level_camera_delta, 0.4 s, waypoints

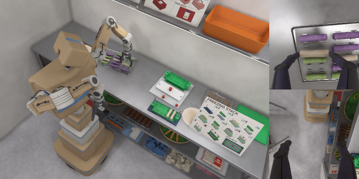R -130 1172 732, 0 100 0, 53 0 85, 126, tips 0 -74 146, 0 74 147. L 40 1363 1401, 0 100 0, -91 0 41, 81, tips 0 50 146, 0 -48 147. Base. Camera 1414, 7 78 62, 100 -9 0

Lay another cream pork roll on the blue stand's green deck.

R499500500500500500500 L516425476500547501483t500493500i500508500 B500500500
